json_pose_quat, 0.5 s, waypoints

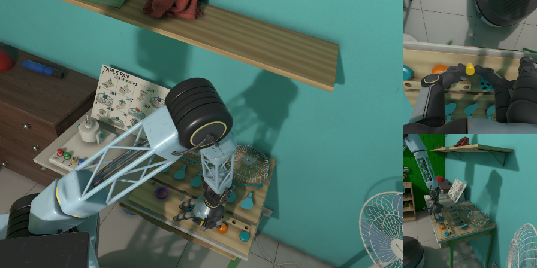R 208 -506 55, 3 3 -100, 50 87 4, 15, tips 0 -20 175, 30 112 167, 0 18 177, -30 111 167. Camera -314 -244 1151, 67 -22 -71, -18 -97 14
{"arm": {"position": [0.208, -0.506, 0.055], "rotation": [0.008, 0.257, 0.966, 0.020], "gripper": 0.015, "thumb": [0.000, -0.020, 0.175], "index": [0.030, 0.112, 0.167], "middle": [0.000, 0.018, 0.177], "ring": [-0.030, 0.111, 0.167]}}

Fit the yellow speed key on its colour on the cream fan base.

{"arm": {"position": [0.286, -0.396, 0.075], "rotation": [0.003, 0.141, 0.990, 0.023], "gripper": 0.001, "thumb": [0.000, -0.003, 0.168], "index": [0.030, 0.100, 0.174], "middle": [0.000, -0.009, 0.165], "ring": [-0.030, 0.097, 0.175]}}
